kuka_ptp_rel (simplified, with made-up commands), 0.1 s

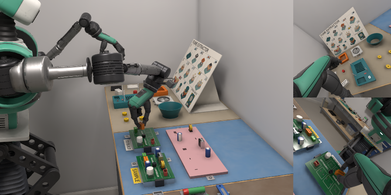R joints 100 17 -110 64 -58 105 34, 481 -108 71, 0 0 -100, -98 -18 0, 2, tips 15 34 124, 16 57 125, 7 45 63, -10 43 56, -22 42 50. L joints 34 56 1 121 56 -98 25, 478 333 233, 0 0 -100, -100 0 0, 96, tips 15 12 123, 21 -106 124, 4 -106 125, -13 -107 122, -28 -104 102. Torso joints 235. Base. Camera 141 -1266 622, 28 89 -35, 95 -32 -4

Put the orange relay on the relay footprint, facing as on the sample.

R: PTP_REL {A1 -0.33, A2 1.69, A3 0.20, A4 1.58, A5 1.31, A6 -2.39, A7 4.39}
R: GRIP(0.0)
L: PTP_REL {A1 -0.07, A2 0.01, A3 0.07, A4 0.00, A5 0.02, A6 0.02, A7 -0.03}
